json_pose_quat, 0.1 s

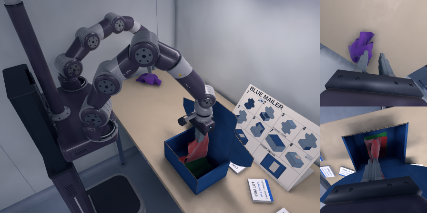R 395 -404 217, -1 1 -100, 0 100 1, 2. L 564 287 134, -2 0 -100, -84 -54 1, 32. Base. Camera -64 -870 951, 38 65 -66, 85 -53 -3
{"right": {"position": [0.395, -0.404, 0.217], "rotation": [0.004, 0.001, -1.000, -0.005], "gripper": 0.002}, "left": {"position": [0.564, 0.287, 0.134], "rotation": [0.005, 0.877, -0.481, -0.006], "gripper": 0.032}, "base": [0.000, 0.000, 0.000]}

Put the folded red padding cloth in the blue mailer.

{"right": {"position": [0.395, -0.424, 0.204], "rotation": [0.003, 0.000, -1.000, -0.002], "gripper": 0.000}}
